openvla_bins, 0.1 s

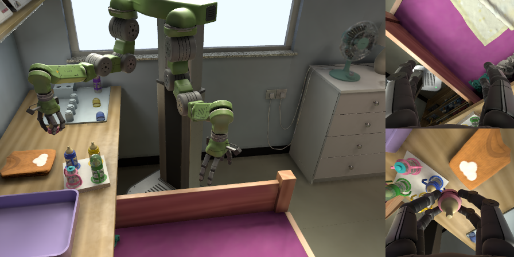R -612 0 1370, -3 84 55, -86 -30 41, 31, tips 18 -24 146, 18 23 146, -18 23 146, -18 -24 146. L 90 159 1206, -3 84 54, -58 43 -69, 126, tips 18 74 147, 18 -74 147, -18 -74 147, -18 74 147. Base. Camera 977, 3 -84 -54

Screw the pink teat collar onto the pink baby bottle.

139 136 117 128 116 120 32 128 128 128 128 127 128 128 128 128 128 128 127 128 128 128 128 128 128 255 128 128 128 128 128 128 128 128 128 128 128 128 128 128 128
